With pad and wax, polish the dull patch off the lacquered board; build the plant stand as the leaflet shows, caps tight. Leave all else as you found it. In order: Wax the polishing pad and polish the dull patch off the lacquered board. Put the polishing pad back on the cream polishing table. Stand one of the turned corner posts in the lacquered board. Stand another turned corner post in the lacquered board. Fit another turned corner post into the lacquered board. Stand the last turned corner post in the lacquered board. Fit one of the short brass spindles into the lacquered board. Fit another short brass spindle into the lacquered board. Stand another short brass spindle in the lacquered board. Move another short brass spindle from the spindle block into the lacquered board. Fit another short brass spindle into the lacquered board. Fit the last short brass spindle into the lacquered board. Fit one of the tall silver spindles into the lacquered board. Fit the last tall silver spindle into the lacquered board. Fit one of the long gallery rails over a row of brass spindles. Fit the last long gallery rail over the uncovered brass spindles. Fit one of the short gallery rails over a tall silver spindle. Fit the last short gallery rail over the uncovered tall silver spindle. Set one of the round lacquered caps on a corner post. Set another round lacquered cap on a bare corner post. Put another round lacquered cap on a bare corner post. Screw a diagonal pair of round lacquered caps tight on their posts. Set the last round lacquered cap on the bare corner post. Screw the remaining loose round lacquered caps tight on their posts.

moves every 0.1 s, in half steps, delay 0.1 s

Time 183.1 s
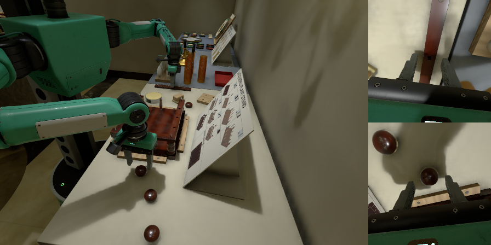C535 R474621356501600500402501521058e390558314 L491625522500600500512500599046e458559608

hold
R498498499
hold
L498496499
R499498497
hold
L498498499
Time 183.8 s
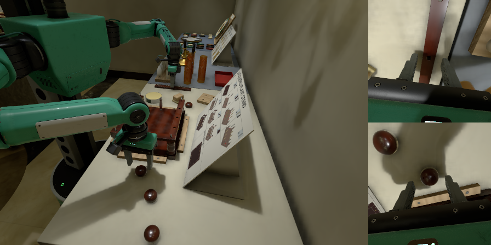C535 R474621355501600500402501521058e390558314 L491625522500600500512500599046e458559608

hold
hold
L498512499
L497524497
L496524499
L498518499
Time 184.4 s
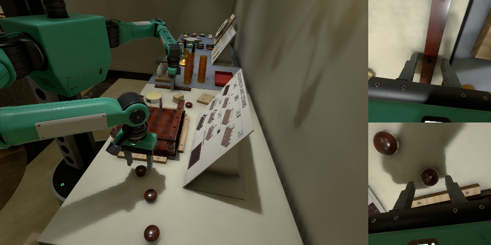C535 R474621355501600500402501521058e390558314 L491628522500600500513500599046e459559607

L497510501
hold
hold
L500498500500498500460
L500498500500498500460
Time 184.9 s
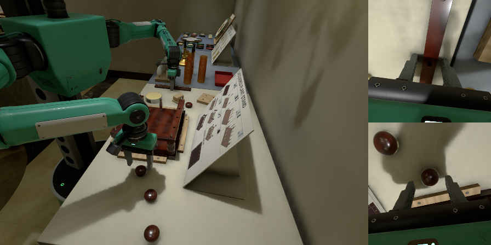C535 R474621355501600500402501521058e390558314 L491630522500600500512500599046e459560607

L498498499500500500460
hold
L497494497
L496474486e513492494
L494452468e527488482
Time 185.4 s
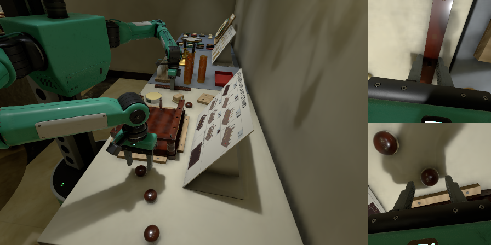C535 R474621355501600500402501521058e390558314 L491629521500600500512500599026e460560607

L490444444e550486465
L485448421
L485454408
L485458404
L483460403
